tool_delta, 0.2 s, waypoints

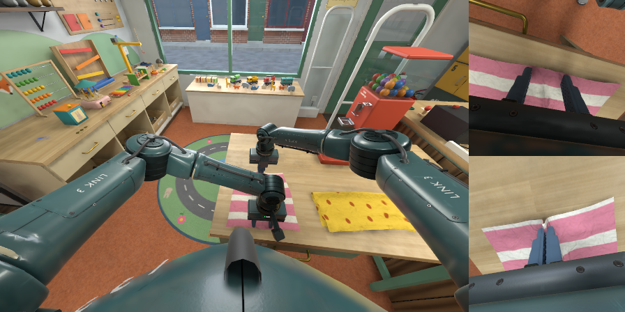R 117 535 454, 0 100 1, 100 0 -6, 2. L 97 548 228, 0 100 -1, -100 0 6, 47. Base. Head 2 44. Camera 1369, 0 69 72, 100 0 0

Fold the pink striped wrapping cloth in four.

R501500501499499500499 L494498510500500501500 B500500500 E500500
